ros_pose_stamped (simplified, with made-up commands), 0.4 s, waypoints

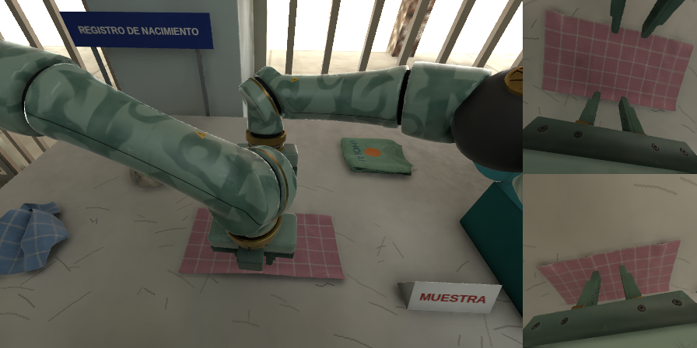R 549 13 54, -20 -1 -98, 4 -100 0, 34. L 431 24 53, 20 0 -98, -4 -100 -1, 34. Base. Head 3 42. Camera 219 4 429, 74 4 -67, 5 -100 0
right_pose: {position: {x: 0.5490, y: 0.0134, z: 0.0539}, orientation: {x: 0.995, y: 0.021, z: -0.102, w: 0.003}}
right_gripper: {position: 0.0343}
left_pose: {position: {x: 0.4306, y: 0.0241, z: 0.0530}, orientation: {x: -0.995, y: 0.022, z: -0.102, w: 0.001}}
left_gripper: {position: 0.0343}
base: {forward: 0.0000, left: 0.0000, turn_left: 0.000}
head: {pan: 0.052, tilt: 0.734}

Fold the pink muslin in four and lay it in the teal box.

right_pose: {position: {x: 0.5495, y: 0.0197, z: 0.0524}, orientation: {x: 0.995, y: 0.000, z: -0.102, w: 0.000}}
left_pose: {position: {x: 0.4309, y: 0.0191, z: 0.0511}, orientation: {x: -0.994, y: 0.005, z: -0.106, w: 0.003}}
base: {forward: -0.0001, left: -0.0002, turn_left: 0.000}
